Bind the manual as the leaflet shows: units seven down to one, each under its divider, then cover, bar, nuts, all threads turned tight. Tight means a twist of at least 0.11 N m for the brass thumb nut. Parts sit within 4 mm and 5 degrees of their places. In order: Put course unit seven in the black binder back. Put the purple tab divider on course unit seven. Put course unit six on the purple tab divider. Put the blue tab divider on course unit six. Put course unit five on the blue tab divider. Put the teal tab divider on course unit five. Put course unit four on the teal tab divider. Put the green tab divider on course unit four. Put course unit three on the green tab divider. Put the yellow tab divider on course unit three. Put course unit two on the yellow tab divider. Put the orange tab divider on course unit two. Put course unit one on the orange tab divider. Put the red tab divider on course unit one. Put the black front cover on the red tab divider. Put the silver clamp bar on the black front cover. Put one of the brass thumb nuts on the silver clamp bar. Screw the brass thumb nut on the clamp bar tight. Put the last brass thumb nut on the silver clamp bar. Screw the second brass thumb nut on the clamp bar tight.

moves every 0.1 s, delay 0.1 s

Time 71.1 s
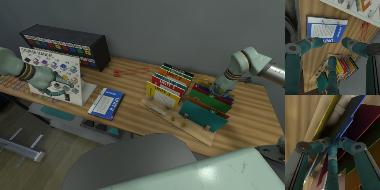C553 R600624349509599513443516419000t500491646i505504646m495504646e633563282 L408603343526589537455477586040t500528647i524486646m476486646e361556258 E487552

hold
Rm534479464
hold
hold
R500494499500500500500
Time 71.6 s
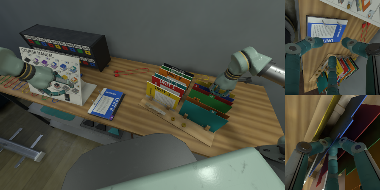C553 R600624349508599513443515419000t500492646i505504645m495504646e633563282 L408603343526589537455477586040t500528647i524486646m476486646e361556258 E487552

R500489499499500501500
R500480499498500502500
R500471499497500502500
R500461499497500502500
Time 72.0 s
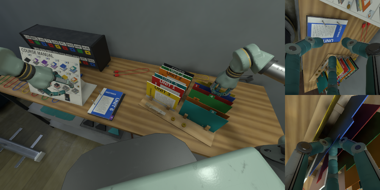C553 R600621349507599511443513419000t500492646i505504645m495504646e633563283 L408603343526589537455477586040t500528647i524486646m476486646e361556258 E487552

R500452500497500502500i467480466
R500442499
R500435499
R500430498
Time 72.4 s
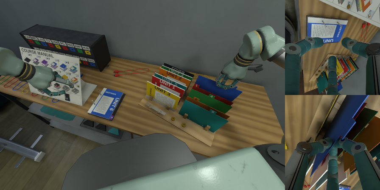C553 R600606350505600508442509419000t500493646i505504645m496504646e633560285 L408603343526589537455477586040t500528647i524486646m476486646e361556258 E487552

R498428499
R491431501501498500500e491477521
R482439505503496501500e488473523 Le501500503
R467452510505492501500e485475525
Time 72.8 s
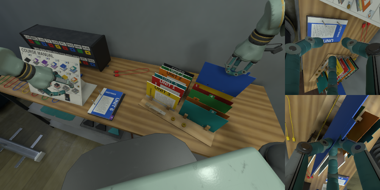C553 R599584350504600508443509418000t500493646i505504645m496504646e631554289 L408603343526589537455477586040t500528647i524486646m476486646e361556259 E487552

R452464516508488501500e481479528
R439475519510485502500e478484532
R430483521511483503500e474489535
R425487518512482504500e471498537
